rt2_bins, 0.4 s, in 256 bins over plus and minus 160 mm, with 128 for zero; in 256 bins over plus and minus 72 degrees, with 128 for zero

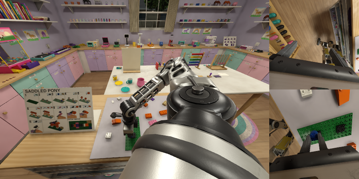R 258 -295 76, 0 0 -100, 51 -86 0, 24. L 350 395 406, 0 0 -100, 0 -100 0, 110. Base. Head -58 36. Camera 86 -74 591, 43 -69 -59, -85 -53 0

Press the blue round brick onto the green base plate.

0 115 164 120 128 128 134 254 128 128 128 128 128 128 0 128 128 128 128 128
